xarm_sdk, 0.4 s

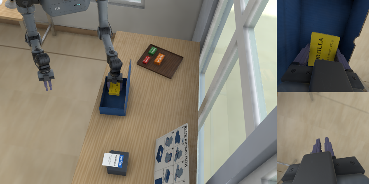R 456 -262 912, 36 -11 -93, -4 -99 10, 15. L 550 162 847, 18 -10 -98, -44 -90 1, 74. Base. Camera 1578 -119 2324, -52 23 -82, 35 94 4
right.set_servo_cartesian([456.5, -261.9, 912.0, 173.9, -21.0, 0.0])
right.set_gripper_position(132)
left.set_servo_cartesian([550.2, 162.0, 846.7, 179.5, -12.0, -25.8])
left.set_gripper_position(671)
base.move(0.0, 0.0, 0.0)

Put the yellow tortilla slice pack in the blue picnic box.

right.set_servo_cartesian([456.6, -262.0, 912.1, 173.9, -21.0, 0.0])
left.set_servo_cartesian([549.4, 163.1, 802.3, 180.1, -12.1, -25.9])
left.set_gripper_position(807)
base.move(0.1, 0.1, 0.0)
